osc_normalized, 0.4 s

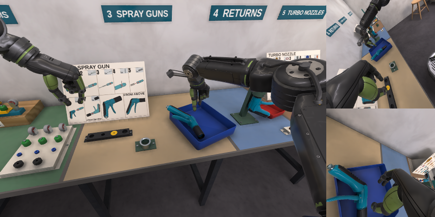R 629 -284 902, -22 -6 -97, 80 -58 -15, 54, tips 15 12 125, 24 81 126, 6 81 125, -10 40 66, -21 39 60. L 518 174 1054, 2 0 -100, -15 99 0, 7, tips 15 -31 125, 15 -62 126, 6 -44 74, -10 -40 66, -21 -39 59. Base. Head -11 35. Camera 110 -17 1285, 80 -16 -58, -20 -98 0

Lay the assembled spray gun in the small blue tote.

[-0.100, 0.024, -0.015, 0.122, -0.066, -0.479, -0.13, 0.000, 0.000, 0.000, 0.000, 0.000, 0.000, 0.000, 0.000, 0.000, 0.000, 0.000, 0.000, 0.000, 0.000, 0.000, 0.000, 0.000, 0.000, 0.000, 0.000, 0.000, 0.85, 0.000, 0.000, 0.000, 0.000, 0.000, 0.000, 0.000, 0.000, 0.000, 0.000, 0.000, 0.000, 0.000, 0.000, 0.000, 0.000, 0.000, 0.000, 0.000, 0.000]
